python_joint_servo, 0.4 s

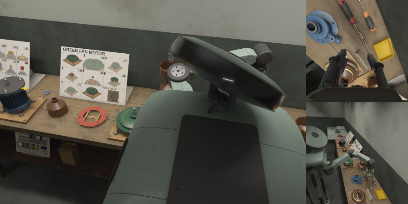R joints -29 106 76 99 76 99 50, 695 -195 195, 8 -1 -100, 83 -55 7, 58. Torso joints 594. Base. Camera -297 66 934, 74 16 -65, 22 -98 1
arm.servo_j([-0.500, 1.843, 1.319, 1.720, 1.334, 1.736, 0.878])
arm.gripper.move(0.058)
torso.move(0.594)
base.move(0.000, 0.000, 0.000)

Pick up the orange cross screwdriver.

arm.servo_j([-0.512, 1.785, 1.428, 1.574, 1.449, 1.648, 0.795])
